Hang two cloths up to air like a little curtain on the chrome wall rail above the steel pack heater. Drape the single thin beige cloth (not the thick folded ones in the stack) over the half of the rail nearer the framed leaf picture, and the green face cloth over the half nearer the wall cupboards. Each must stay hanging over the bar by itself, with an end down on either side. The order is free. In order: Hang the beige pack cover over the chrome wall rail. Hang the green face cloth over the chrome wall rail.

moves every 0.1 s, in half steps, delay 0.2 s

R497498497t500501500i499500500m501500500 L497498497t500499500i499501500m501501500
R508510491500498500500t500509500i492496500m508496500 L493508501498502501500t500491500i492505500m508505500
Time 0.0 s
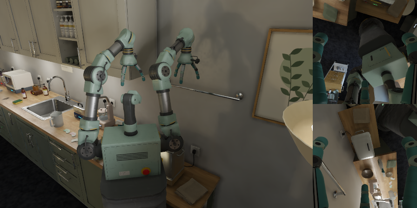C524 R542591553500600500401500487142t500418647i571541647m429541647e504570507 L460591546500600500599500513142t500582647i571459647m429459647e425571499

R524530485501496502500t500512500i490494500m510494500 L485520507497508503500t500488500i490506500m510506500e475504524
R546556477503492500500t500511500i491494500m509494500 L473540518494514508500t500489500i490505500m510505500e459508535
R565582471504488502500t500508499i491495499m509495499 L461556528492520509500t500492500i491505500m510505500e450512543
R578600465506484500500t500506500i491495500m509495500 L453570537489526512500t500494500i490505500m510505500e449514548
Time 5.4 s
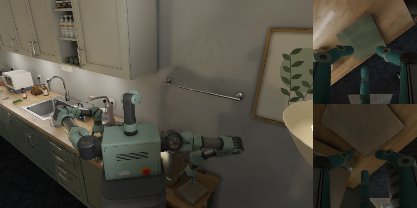C524 R554777537484597516439503421047t500468647i527516647m473516647e609675497 L390728594500600500564500423050t500533647i529484647m471484647e354643539

hold
hold
R494518500500500497500 L496520498
R490538501499500496500 L494540500
R484560503498500494500 L494562502
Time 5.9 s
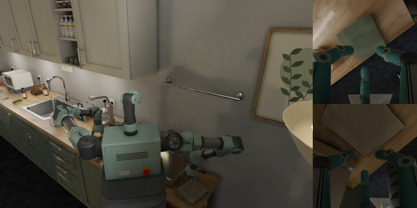C524 R554777537484597516439503421047t500468647i527516647m473516647e609674497 L390728594500600500564500423050t500533647i529484647m471484647e354643539

R483568504495500494500 L494570502
R480572504494500492500 L494574505
R480574504494500492500 L493574504
R479574503496500493500e458598488 L493576504
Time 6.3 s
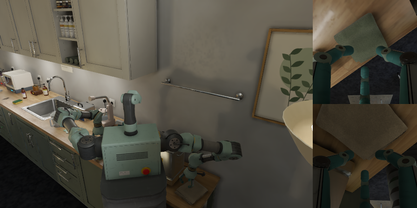C524 R553784537486598515439503421047t500468647i527516647m473516647e607685495 L389735595500600500564500423050t500533647i529484647m471484647e354648540

R480574504496500493500e456594485 L493574504
R480568504496500493500e453590482 L494570502
R483560501e454578486 L494560502
R487540500496500495500e467554489 L496540501
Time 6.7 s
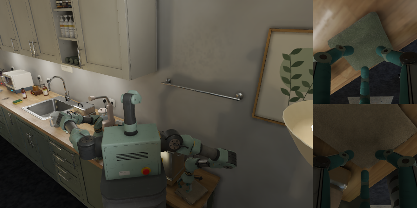C524 R550796538490599512439503421047t500468647i527516647m473516647e601699493 L388747596500600500564500423050t500533647i529484647m471484647e356656542

L497522500
R496508498i500501500
Rt500505500i496499500m504498500 Lt500496500i496502500m504502500
Lt500495500
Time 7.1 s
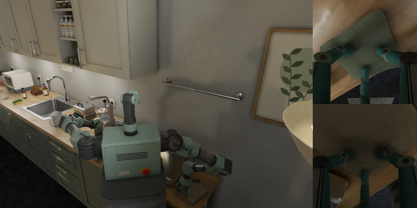C524 R548803539493599509439503421047t500468647i528515646m473516647e596708491 L388755596500600500564500423050t500533647i529484647m471484647e357661543

Rt500506500m504498500 Lt500495500i495502500m505503500
Rt500506500i497499501m504497500 Lt500495500i495502500m505503500
Rt500506500i497499501m505497500 Lt500495500i496502500m505503500
Rt500507500i496498501 Lt500495500i496503500m505503500
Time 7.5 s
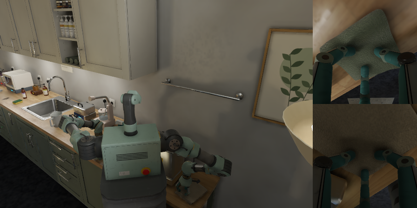C524 R548803539493599509439503421042t500471647i525514646m475514647e595709491 L387755596500600500564500423042t500528647i525486647m475485647e357661543

Rt500507499i496498500m505497500 L500498497t500495500i496503500m505503500
Rt500507499i495498500m505497500 Lt500495500i496503500m505503500
Rt500507499i495497500m506497499 Lt500495500i495503500m505503500
Rt500507499m506497499 Lt500495500i495503500m506503500
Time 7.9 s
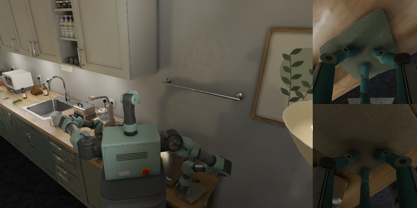C524 R548803539493599509439503421035t500476648i524513647m479512647e595709491 L387755596500600500564500423032t500523647i521488647m479488647e357661543

Rt500507499i499500499m506496499 Lt500494500i495503500m506503500
Rt500506499i500500499m506497499 Lt500494500i495503500m506503499
Rt500506500m506497500 Lt500494500i495503500m506504499
Rt500505500m505497500 Lt500494499i495503499m506504499
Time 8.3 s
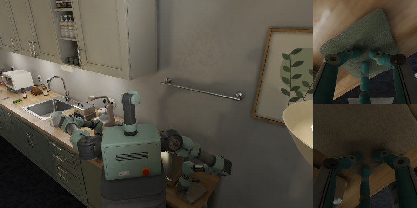C524 R548803539493599509439503421025t500483647i522512647m483509647e595709491 L387755596500600500564500423018t500516647i515491647m485491648e357661543

Rt500506500i501501501m505497500 Lt500494500i494503500m505503500
Rt500502499m506496499 Lt500495500i495503500m505503500
Rm506496499 Lt500495500i495503500m505503500
Rt500506497i495498498m507495496 Lt500494499i494503499m506503499
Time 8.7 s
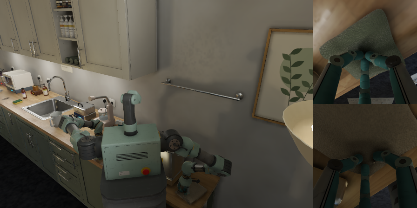C524 R548803539493599509439503421020t500487648i523513646m488508648e595709491 L387755596500600500564500423005t500510647i510494647m491495647e357661543

Rt500516492i483491493m518489488 Lt500493499i494504499m507504499
Rt500523486i473485485m527484478 Li493504498
Rt500520486i473485483m526486477 Lt500488493i485509490m515509490
Rt500518489i481491488m526484478 Lt500478486i474516479m528517478
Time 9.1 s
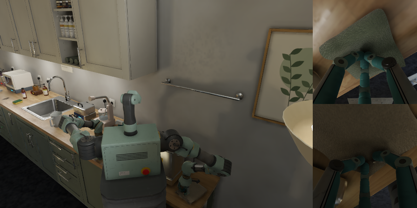C524 R548803539493599509439503421014t500491646i523512646m491505647e595709491 L387755596500600500564500423000t500506648i507496648m494496649e357661543

R502496496i486493491 L500496497t500471480i466520469m535521468
R506486492501492502500 L500482497i467520470
R511472488505484503500 L500462497t500472481
R520454483507472505500t500517488i485492490 L502436499
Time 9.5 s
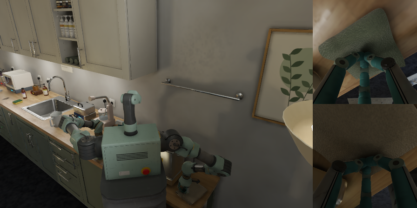C524 R548804539493599509439503421000t500498643i508504640m496507645e595709491 L387755597500600500564500423000t500505648i505496648m495496649e357661543

R526436481509464508500m525481477 L504416499m534521469
R532424478509456508500 L504400499
R532420476509452511500i485492490 L506392498
R532418476511450509500t500497504i507505507m498496502 L506386498t500500499i498502499m502502498
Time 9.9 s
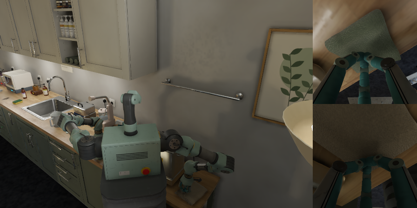C524 R550800537490599511446504416000t500499643i508504640m496507645e600701491 L388750597500600500564500423000t500504648i505496648m495496649e356656542

R532416473509450511500t500498504i506504507m500495502 L504384499
R532416473511450509500t500498502i504503505 L504384499i498502498
R532416473509452511500i498499502 L504386499t500497498i496503497m504503497
R532418476509452508500i496498500m504496498 L504396499t500495497i494504496m507504496
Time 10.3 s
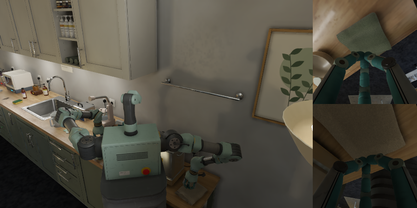C524 R555787534482598512471507404003t500496647i512507645m493506648e607682494 L389732597500600500564500423000t500507648i506496649m493496649e355646540

R523438481506464508500i495497500 L503424497t500495498i495503497m505504497
R512460487i495497500 Lt500495498i494504497m506504496
Ri495497500
Ri494497499 Lt500496498i495503497m505503497
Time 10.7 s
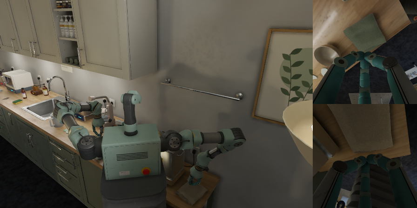C524 R559776531475596512493510401002t500494647i511506647m493505649e610661501 L390717597500600500564500423000t500507648i506496648m493496649e355637538

Rt500504498i495497497m507495496
Rt500505497i495497496m508495495
Rt500505498 Lm506504497
Li494503497
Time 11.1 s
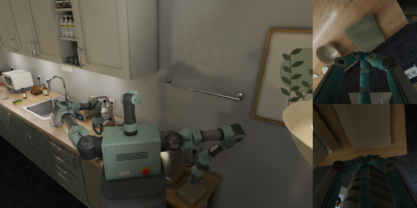C524 R560773530472595511499511401000t500494647i508504647m494504648e610658502 L390714597500600500564500423000t500506648i507496648m493496648e355636538

Rm507495496
hold
Li495503497
Rt500504497m507496496
Rm506496496
Rt500503498
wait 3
Rt500503498 Lm506503496
hold
Rm506497497 Lt500496498
Ri495498498 Lt500496497i494504496m506504496
hold
Li493504496m507504496
Rm505497497 Li494503497
R497500497500502500500t500495500i502501499m498501499 L497506497t500504500i502499499m499499499
R496502498499506498500t500479502i516509501m483510501 L497518497t500523502i518489501m482490501
R493506501497510497500t500470501i522513500m472516500 L497528497t500531501i528484500m473484500
R491510502496514495500t500472499i524514500m474515499 L497536497t500530499i528484500m472484499
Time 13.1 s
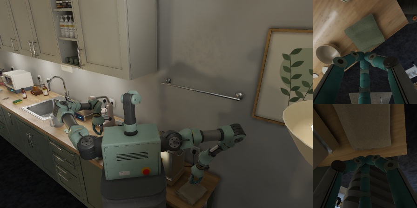C524 R560773530472596511499511401000t500494646i508504647m494505648e610658502 L390714597500600500564500423000t500507647i506496647m494496648e355636538

R487514503495518494500 L496538498i518490499
R487518503495520494500t500493499m493504499 L496538498
R485522505494522492500t500498500m498501500 L496538498
R487524506495524491500 L497538497m499500500
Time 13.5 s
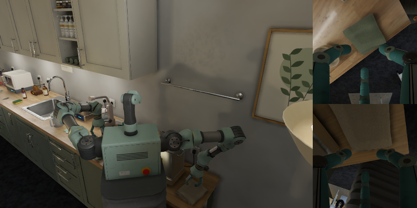C524 R560774530474596511494510401056t500463647i529517647m469519647e610662501 L390718597500600500564500423060t500539647i533481648m468481647e355639539

R485526507495526491500m500499500 L497540497i500501499
R485524507494528492500t500501500 L497540497
R485524507494528492500 L496540498
R485524507492526491500 L496540498t500499500
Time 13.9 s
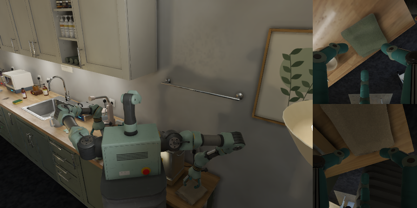C524 R558779532480597510481507402066t500459646i535520647m465521647e610670498 L389725597500600500564500423071t500544646i538478647m462478647e355642540

R484526506492526491500 L496540498
R485526507492526491500 L497538497
R485526507492526491500 L497538497
R485524507494526492500 L497538497
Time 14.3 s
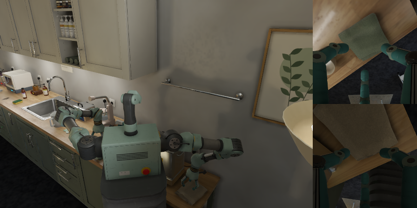C524 R556783533486599509468504405065t500460646i535520647m465521647e608679496 L389732597500600500564500423070t500543646i537479646m462478647e355646541

R484526506494526492500 L499540498
R485526507494526492500 L499540498
R485530507492526491500e472568492 L497540497
R487532509494524492500e467572489 L497540497
